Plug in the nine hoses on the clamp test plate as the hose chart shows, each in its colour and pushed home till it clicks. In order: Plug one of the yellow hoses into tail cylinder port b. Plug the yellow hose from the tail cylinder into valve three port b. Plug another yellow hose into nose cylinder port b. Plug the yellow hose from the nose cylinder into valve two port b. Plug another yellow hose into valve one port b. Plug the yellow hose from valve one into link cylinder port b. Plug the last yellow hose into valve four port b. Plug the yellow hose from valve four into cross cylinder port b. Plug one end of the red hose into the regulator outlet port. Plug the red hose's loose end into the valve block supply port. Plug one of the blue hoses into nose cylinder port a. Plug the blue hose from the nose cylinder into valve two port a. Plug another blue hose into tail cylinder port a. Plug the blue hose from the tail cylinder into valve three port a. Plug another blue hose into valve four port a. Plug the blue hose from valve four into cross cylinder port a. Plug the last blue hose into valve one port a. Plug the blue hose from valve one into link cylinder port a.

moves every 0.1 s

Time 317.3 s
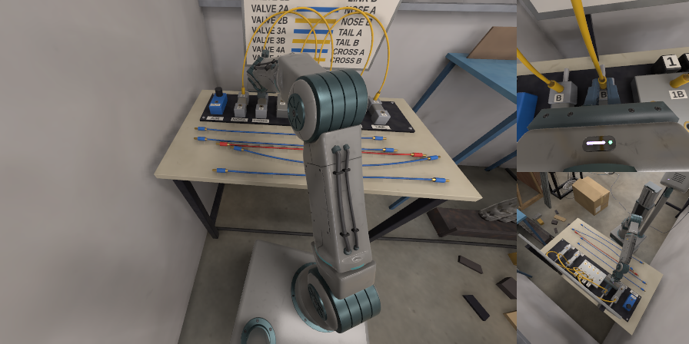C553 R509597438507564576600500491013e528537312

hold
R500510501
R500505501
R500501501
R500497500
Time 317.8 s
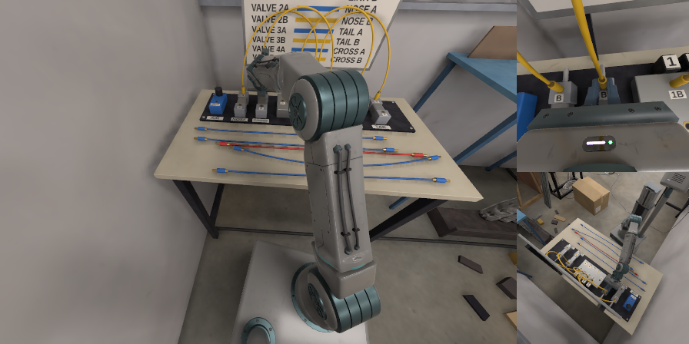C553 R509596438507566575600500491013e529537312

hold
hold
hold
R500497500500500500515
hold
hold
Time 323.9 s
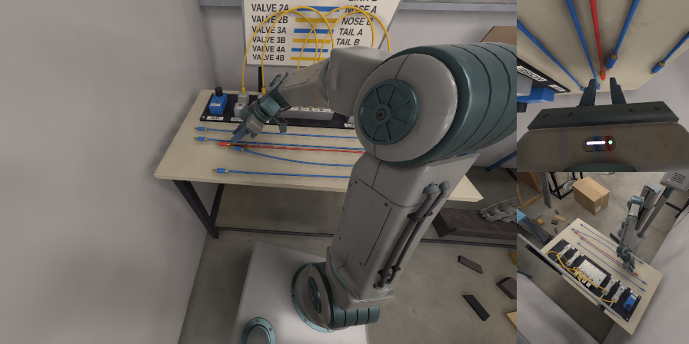C553 R481602367434575506492500400025e542522286

R481505501500500500493
R476509501
R478511502
R485514502
R494515501
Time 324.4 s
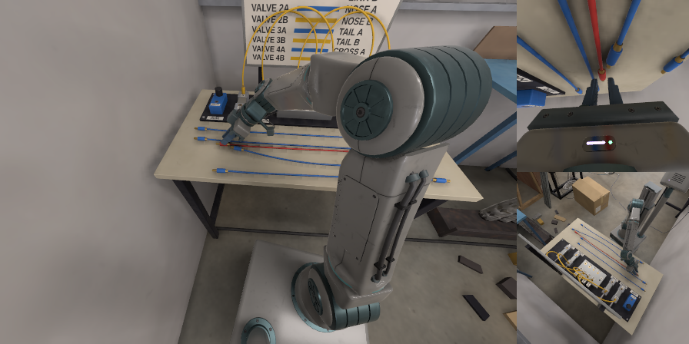C553 R471607368434575506492500400018e539524291

R499510499
R500504499
R500503499
R500504500
R500505500
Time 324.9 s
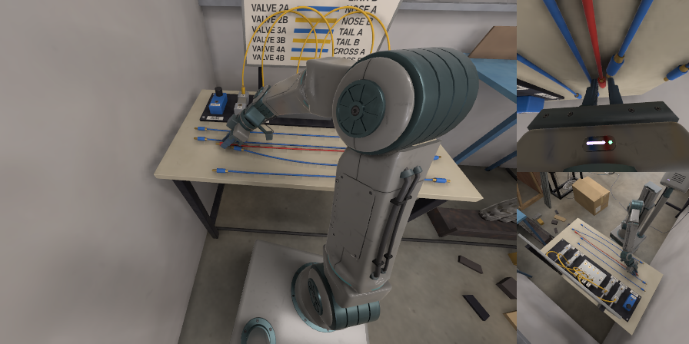C553 R471610367434575506492500400018e539525293

hold
R501504500
R501504500500500500482
hold
hold
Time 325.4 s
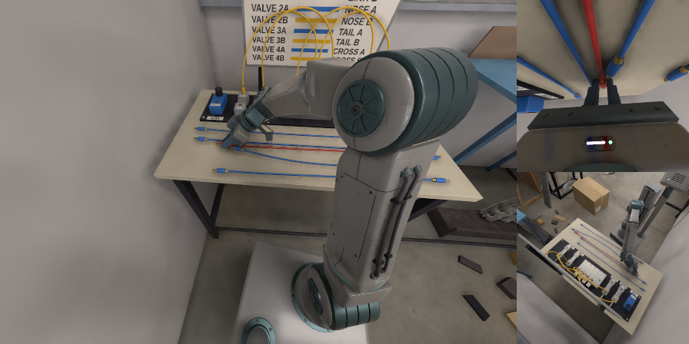C553 R471611368433574506492501400014e539525293

R500504500
R501504501
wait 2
R501494501500499498500
R501485501501498497500
R500476501505495494500
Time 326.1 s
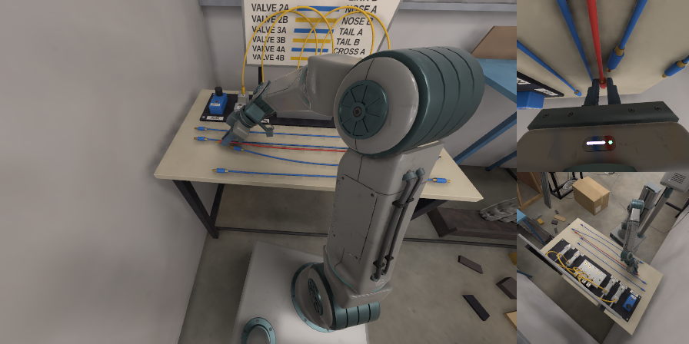C553 R471606368435576505494502400013e539524292

R500474503508492491500
R499474503509490489500
R499474504510490489500
R499473504510490489500
R500475504509490489500
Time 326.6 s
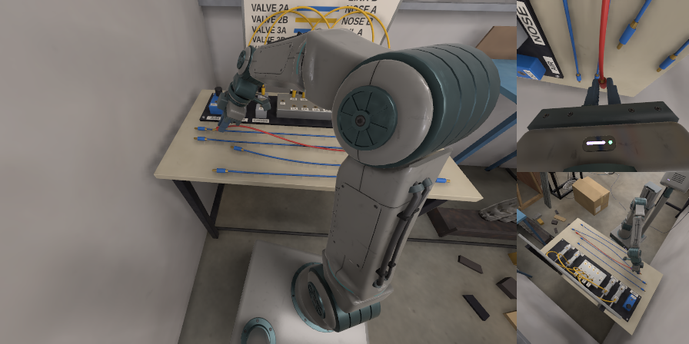C553 R471592370450586509515519403013e536522287

R499477505509489488500
R499478507510489488500
R498481509510490489500
R497483511509490489500
R496486514509490489500
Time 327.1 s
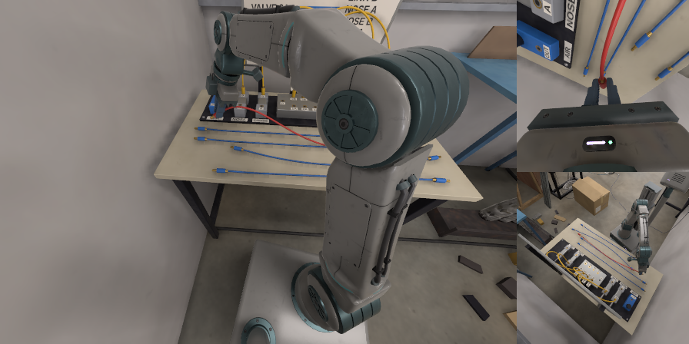C553 R470581375467593517538529412013e533523288

R495488516510490489500
R495490518510490489500
R495491520510490489500
R494494523510489489500
R493496525510489489500
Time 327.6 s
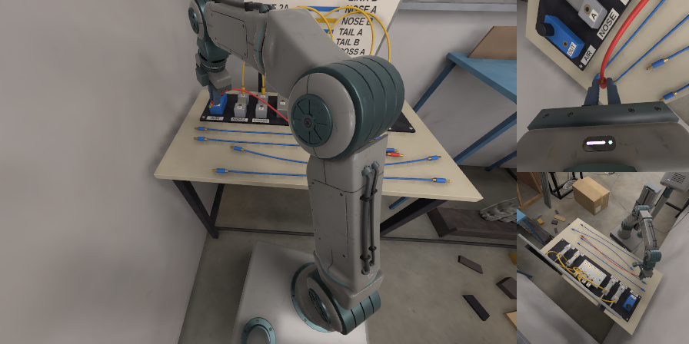C553 R467577385483594529561533428013e526528295

R492499526510490489500
R492500526510490488500
R492500526510490489500
R492500527510490489500
R492499528510490489500
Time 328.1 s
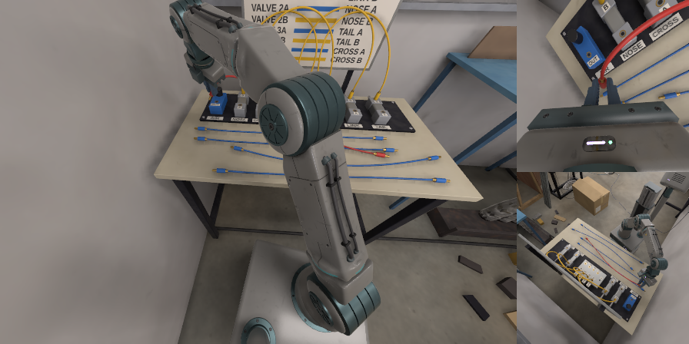C553 R462576400496590543580529447013e517535303

R492500529510490489500
R492502530510489489500
R492503529510489489500
R493505526510490489500
R496507522510490489500
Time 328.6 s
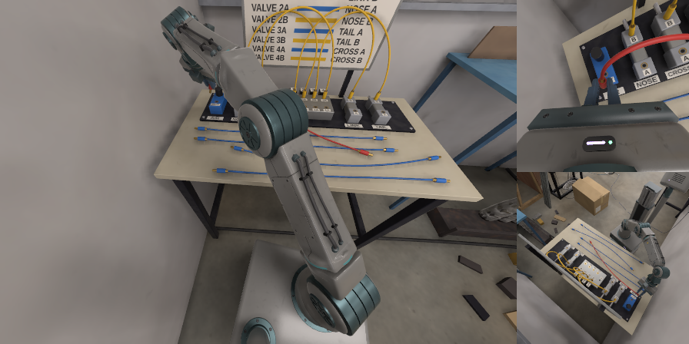C553 R458578414503582557592519467013e508545311

R499511518510490489500
R500515515510490489500
R500518512510490489500
R501518509509491490500
R501513504506493493500
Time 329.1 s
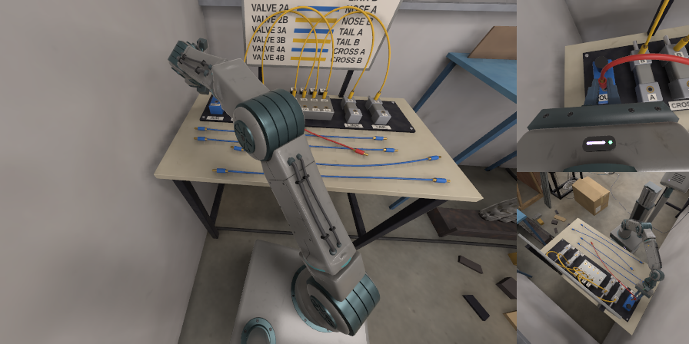C553 R458586422507570571599504487013e506544309

R500508501503496496500
R501504501502498498500
hold
hold
R500500499
hold
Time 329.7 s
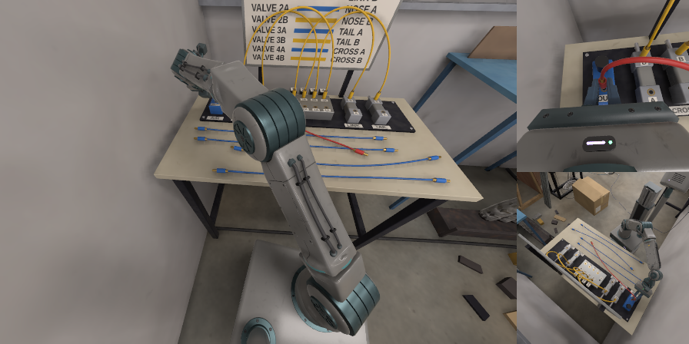C553 R458588422507567574600500491013e506543308

hold
R500500500
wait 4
R500502500
R501504501
R501505501
R501505501
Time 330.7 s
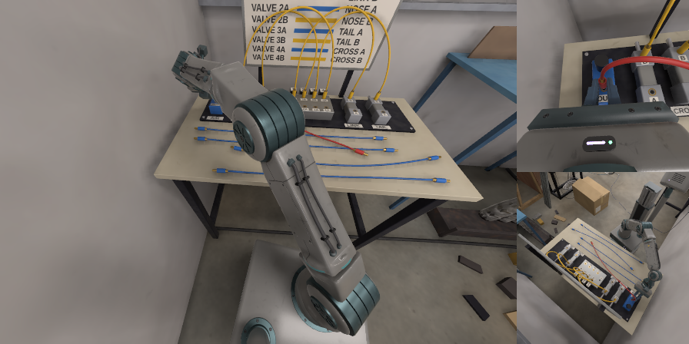C553 R459590422507567574600500491013e506544308

R500505501
R500506501
R500507500
R501506500
R500505500
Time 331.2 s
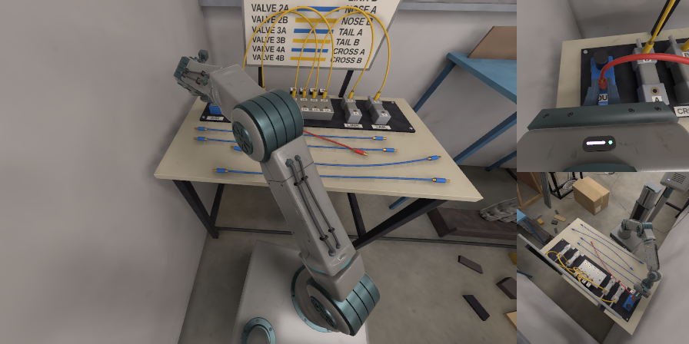C553 R459593423507567574600500491013e506544309

hold
hold
R500508500
R500513500
R500516500
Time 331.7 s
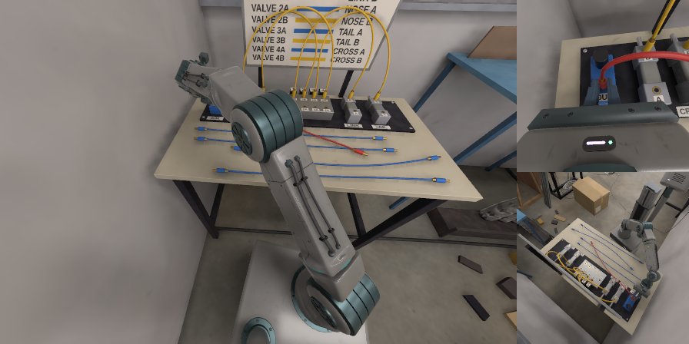C553 R458595423507566575600500491013e505544308

R500517501
R500519501498500499500
R500520501
R500517501
hold
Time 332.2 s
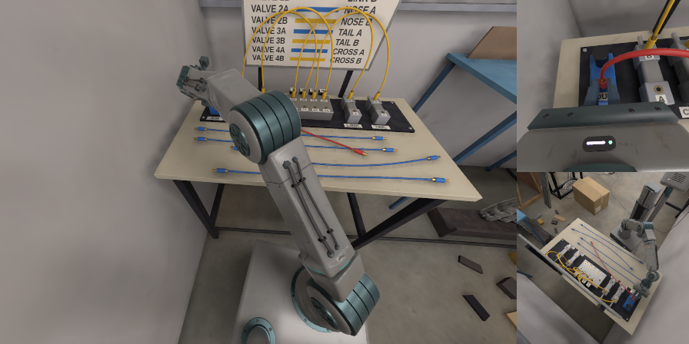C553 R458596423507565576600500491013e504544308

hold
R500511501
R500506501
R500501500
R500498500
R500497500
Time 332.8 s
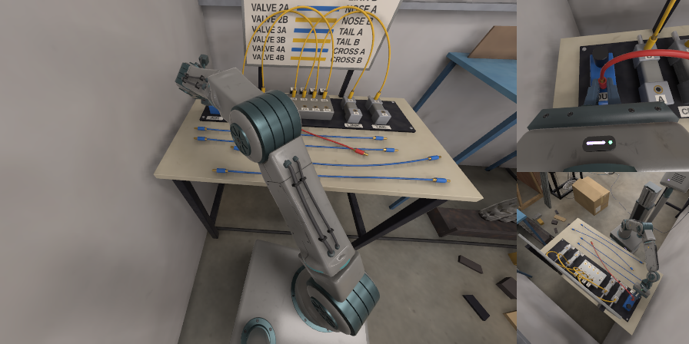C553 R458596422507567574600499491013e505544308

hold
hold
R500497499501500500515
R500498499
hold
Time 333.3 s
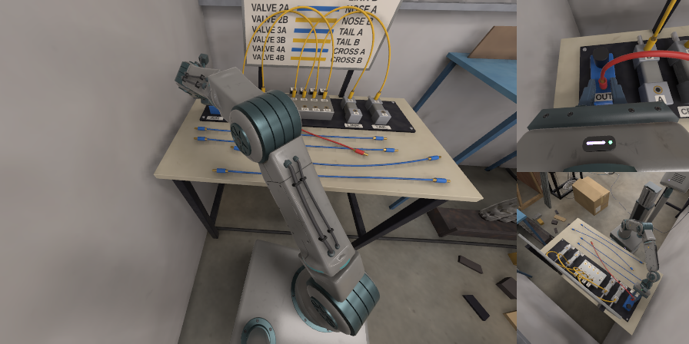C553 R458595422507566574600500491028e505544308

hold
R500497496
R500488488
R501479481498499500500
R503472477495497498500
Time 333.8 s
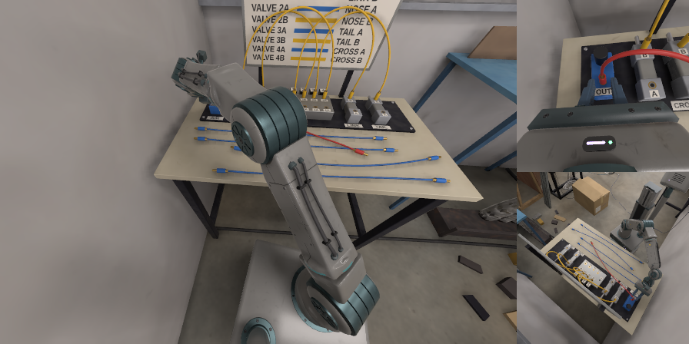C553 R458590418507567574600500491028e507541305

R506466474492496496500
R508460472489494494500
R512458472486492493500
R517460472485492493500
R525468474484491493500
